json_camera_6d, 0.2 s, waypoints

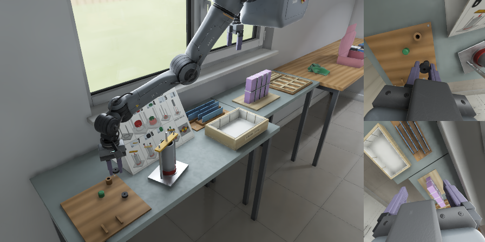R 297 -432 1503, 2 86 51, -36 -47 81, 94. L -261 193 1037, 1 86 50, 94 -19 30, 26. Base. Camera 799, -2 -86 -51
{"right": {"position": [0.297, -0.432, 1.503], "rotation": [-0.935, 0.194, -0.298, -0.355, -0.470, 0.808], "gripper": 0.094}, "left": {"position": [-0.261, 0.193, 1.037], "rotation": [-0.351, -0.466, 0.812, 0.936, -0.189, 0.297], "gripper": 0.026}, "base": [0.000, 0.000, 0.000]}

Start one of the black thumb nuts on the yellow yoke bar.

{"right": {"position": [0.297, -0.432, 1.503], "rotation": [-0.935, 0.193, -0.298, -0.355, -0.469, 0.808], "gripper": 0.094}, "left": {"position": [-0.233, 0.158, 1.028], "rotation": [-0.388, -0.460, 0.799, 0.921, -0.211, 0.326], "gripper": 0.016}, "base": [0.000, 0.000, 0.000]}
